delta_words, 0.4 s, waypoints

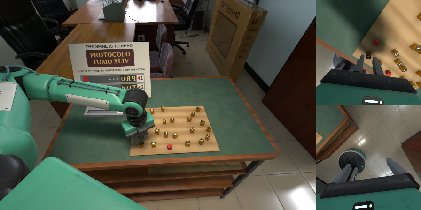R 522 278 61, 0 100 0, 91 0 -42, 110. L -73 542 346, 0 100 0, 87 0 49, 26. Base. Head 25 45. Camera 602, 0 71 71, 100 0 0

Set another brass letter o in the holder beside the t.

R right 0 tipaway 0 L left 1 down 26 away 2 ccw 1
